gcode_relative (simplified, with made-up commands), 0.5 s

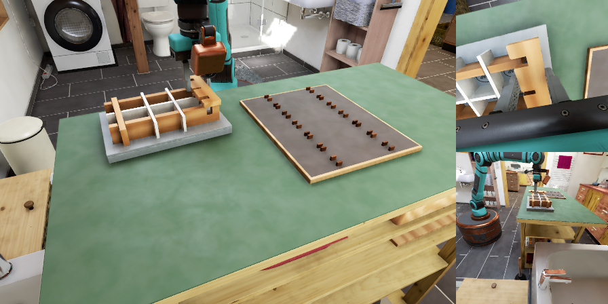R 925 3 946, 0 0 -100, -46 89 0, 41. Base. Camera 1592 115 1253, -79 -4 -62, -5 100 0

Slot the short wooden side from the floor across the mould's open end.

G91 G1 X0.3 Y-0.7 Z-4.0 A0.0 B0.0 C0.0 S31.3
